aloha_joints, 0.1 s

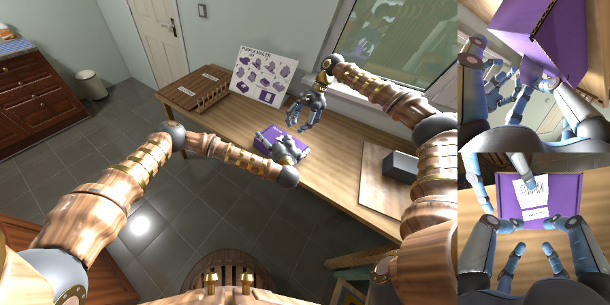R joints 48 83 -88 72 102 -96 27, 740 -348 968, -23 25 -94, 97 -1 -24, 62, tips 0 -41 179, 40 0 179, 0 41 179, -41 0 179. L joints -1 71 -106 105 0 -92 93, 650 -265 944, 89 -23 -38, -33 24 -91, 0, tips 0 6 178, 121 0 175, 0 -9 178, -128 0 171. Torso joints 320. Base. Head 0 52. Camera 113 -4 1557, 61 0 -79, 0 -100 0
[-0.015, 1.239, -1.854, 1.830, -0.002, -1.598, 1.615, 0.00, 0.000, 0.006, 0.178, 0.121, 0.000, 0.175, 0.000, -0.009, 0.178, -0.128, 0.000, 0.171, 0.846, 1.454, -1.541, 1.265, 1.779, -1.672, 0.472, 0.32, 0.000, -0.041, 0.179, 0.040, 0.000, 0.179, 0.000, 0.041, 0.179, -0.041, 0.000, 0.179, 0.320, 0.000, 0.000, 0.000, -0.001, 0.907]

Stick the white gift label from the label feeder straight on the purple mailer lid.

[-0.015, 1.238, -1.855, 1.830, -0.004, -1.599, 1.616, 0.00, 0.000, -0.003, 0.173, 0.116, 0.000, 0.177, 0.000, 0.004, 0.170, -0.125, 0.000, 0.173, 0.830, 1.416, -1.573, 1.223, 1.749, -1.631, 0.437, 0.32, 0.000, -0.040, 0.178, 0.040, -0.001, 0.179, -0.001, 0.041, 0.180, -0.041, 0.000, 0.179, 0.321, 0.000, 0.000, 0.000, -0.003, 0.907]
